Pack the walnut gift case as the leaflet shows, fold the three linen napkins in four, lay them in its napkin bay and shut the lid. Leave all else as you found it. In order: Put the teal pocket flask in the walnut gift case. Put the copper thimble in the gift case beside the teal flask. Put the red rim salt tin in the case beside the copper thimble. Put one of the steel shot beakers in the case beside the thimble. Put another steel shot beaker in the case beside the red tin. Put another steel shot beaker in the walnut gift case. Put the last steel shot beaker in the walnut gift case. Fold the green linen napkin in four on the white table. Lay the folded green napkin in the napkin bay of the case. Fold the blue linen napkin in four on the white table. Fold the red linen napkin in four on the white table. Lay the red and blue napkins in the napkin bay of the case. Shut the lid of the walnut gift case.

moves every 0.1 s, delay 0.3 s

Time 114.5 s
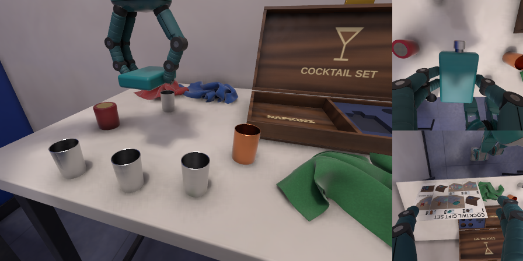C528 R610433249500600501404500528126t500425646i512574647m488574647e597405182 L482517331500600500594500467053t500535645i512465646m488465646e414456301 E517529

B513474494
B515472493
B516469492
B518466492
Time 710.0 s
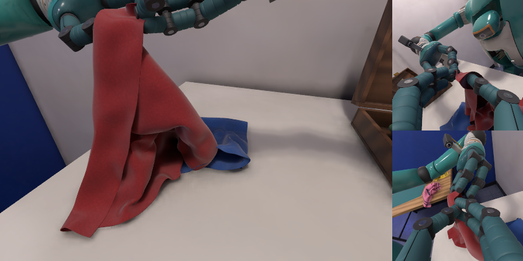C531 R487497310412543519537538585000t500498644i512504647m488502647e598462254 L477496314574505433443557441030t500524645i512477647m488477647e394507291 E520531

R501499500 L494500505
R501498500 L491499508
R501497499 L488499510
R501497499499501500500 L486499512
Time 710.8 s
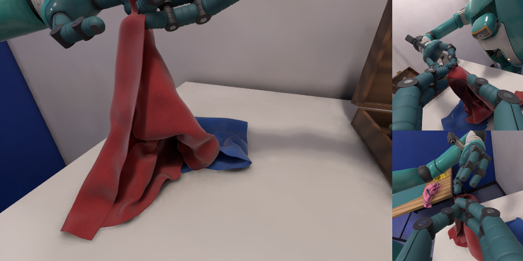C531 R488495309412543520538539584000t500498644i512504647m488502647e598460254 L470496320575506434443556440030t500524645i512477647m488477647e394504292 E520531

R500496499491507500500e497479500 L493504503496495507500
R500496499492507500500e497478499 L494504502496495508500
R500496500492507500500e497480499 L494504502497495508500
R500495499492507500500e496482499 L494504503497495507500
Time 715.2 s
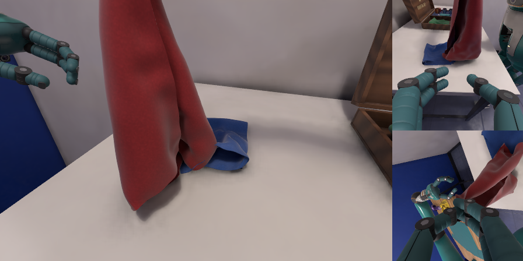C531 R488479308434571526548566442000t500502642i512501646m488502647e577410246 L444517325583547468464500407030t500524645i512477647m488477647e367485275 E520531

hold
E501498
E506481
E515452
E524421
E529404
E527409
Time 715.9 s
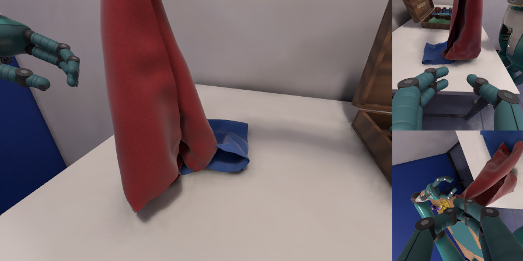C531 R488479308434571526548566442000t500502642i512501646m488502647e577410245 L445517325582547468464500407030t500524645i512477647m488477647e367485275 E521529

E519434
hold
hold
hold
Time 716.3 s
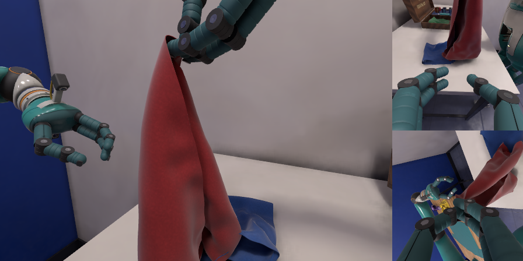C513 R502492304437571531543566438000t500502642i512501646m488502647e585423235 L461530325579547461456500410030t500524645i512477647m488477647e379498282 E527508

hold
hold
hold
E500501
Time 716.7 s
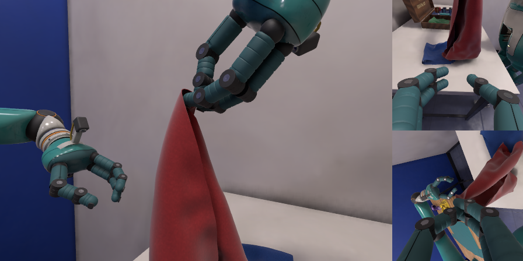C502 R502491305438571534540566436000t500502642i512501646m488502647e582422232 L461529328577547457452500412030t500524645i512477647m488477647e378497288 E529503

E499513
E497539
E494571
E492596
E491604
E492591
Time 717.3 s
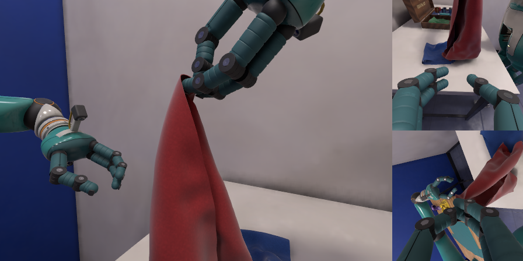C505 R497490306439571535539566435000t500502642i512501646m488502647e576422232 L456528330577547456451500413030t500524645i512477647m488477647e373497291 E528510

E495560
hold
hold
hold
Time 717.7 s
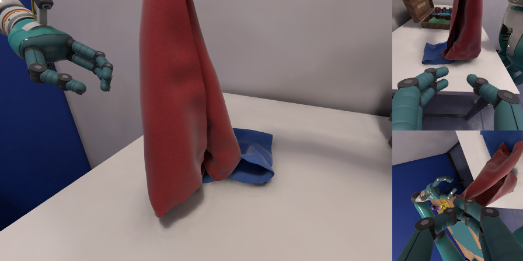C530 R500482305437571533541566437000t500502642i512501646m488502647e581413234 L458519327578547459454500411030t500524645i512477647m488477647e376488286 E526533

hold
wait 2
R497500497
R494501494501499500500
R490501491502498499500
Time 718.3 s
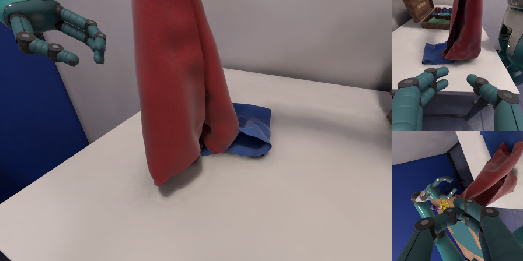C536 R500479306437571531542566438000t500502642i512501646m488502647e582410235 L458517327579547460455500411030t500524645i512477647m488477647e377485284 E526535

R487502488503497499500
R485502486503496499500
R486503486503496498500
R487506488503497498500
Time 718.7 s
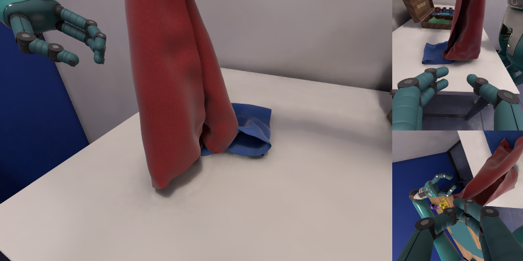C536 R496479302437571532545567441000t500502642i512501646m488502647e580408235 L458517327579547460455500411030t500524645i512477647m488477647e377485284 E526535

R490510491502498499500
R494514496501498500500
R498516500
R501516503
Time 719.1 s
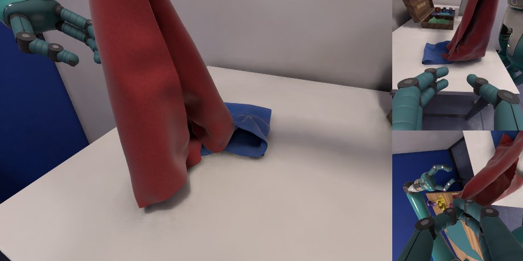C536 R490482297437571532549568445000t500502642i512500646m488502647e576406235 L458517327579547460455500411030t500524645i512477647m488477647e377485284 E526535

R502515504
R503514507
R504515509
R505513511
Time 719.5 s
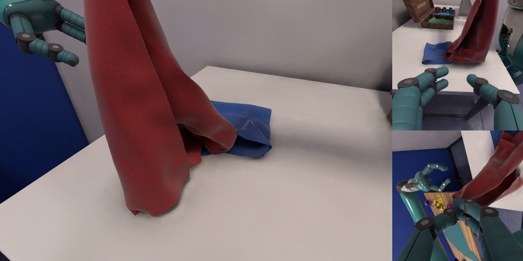C535 R488488298437571532549568446000t500503642i512500646m488502647e574409238 L457516328579547459454500411030t500524645i512477647m488477647e375485286 E526535

R506511513
R506511513
R506511513501500500500
R506511513
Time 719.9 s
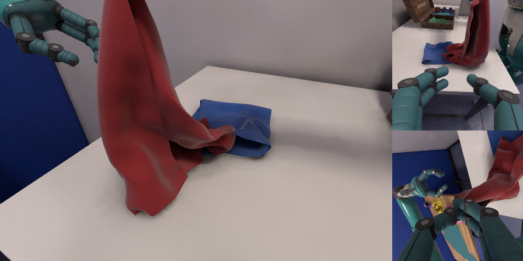C536 R492495302437571531549568446000t500503642i512500646m488502647e577414243 L458517327579547460455500411030t500524645i512477647m488477647e377485284 E526535

R506511513
R506510514
R506509514
R506508515
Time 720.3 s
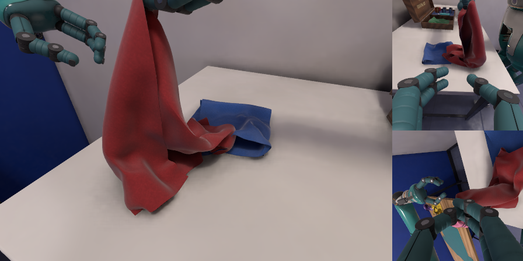C536 R495500308437570532549569447000t500503642i512500646m488502647e579421246 L458517327579547460455500411030t500524645i512477647m488477647e377485284 E526535

R507507516
R507506516
R507505515
R507504516
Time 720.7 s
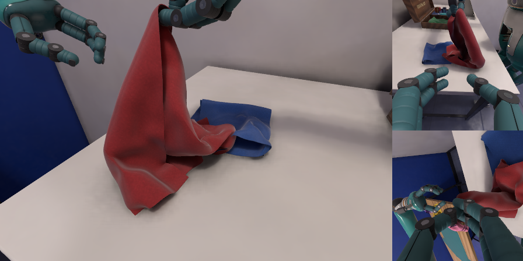C536 R498503315437570532549569447000t500503642i512500646m488502647e581427249 L458517327579547460455500411030t500524645i512477647m488477647e377485284 E526535

R508504516
R508505516
R507505516
R507505516
